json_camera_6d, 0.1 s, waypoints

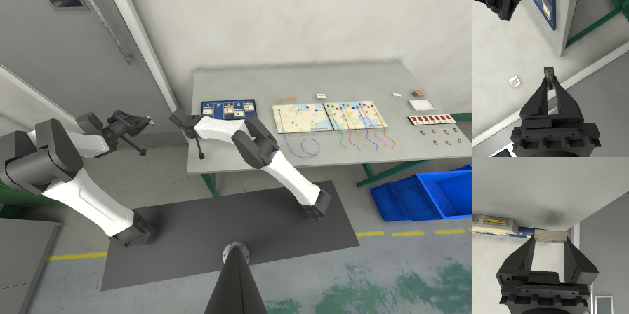R -189 -128 806, -11 -36 92, -99 14 -7, 54. L -394 -161 709, 43 -68 60, -47 40 79, 15. Camera 706, 0 -45 -89
{"right": {"position": [-0.189, -0.128, 0.806], "rotation": [0.106, 0.920, 0.377, -0.988, 0.141, -0.066], "gripper": 0.054}, "left": {"position": [-0.394, -0.161, 0.709], "rotation": [0.771, 0.621, 0.142, -0.467, 0.399, 0.789], "gripper": 0.015}}

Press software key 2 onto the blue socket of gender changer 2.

{"right": {"position": [-0.176, -0.128, 0.798], "rotation": [0.147, 0.899, 0.412, -0.973, 0.206, -0.101], "gripper": 0.044}, "left": {"position": [-0.394, -0.161, 0.709], "rotation": [0.770, 0.623, 0.139, -0.465, 0.400, 0.790], "gripper": 0.005}}
